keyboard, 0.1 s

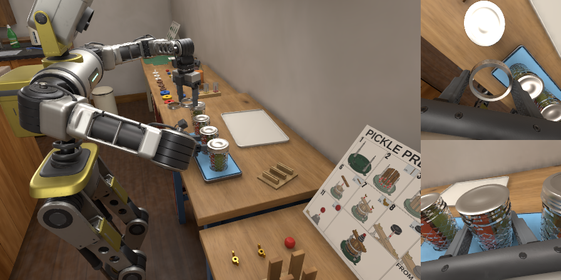R -20 499 846, 84 26 48, 50 1 -87, 60. L -104 405 1020, -1 100 0, 75 1 -66, 71. Base. Camera 1413, -2 50 87, 100 3 0

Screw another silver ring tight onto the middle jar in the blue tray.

R> x10 L> d12 s25 q6 x10
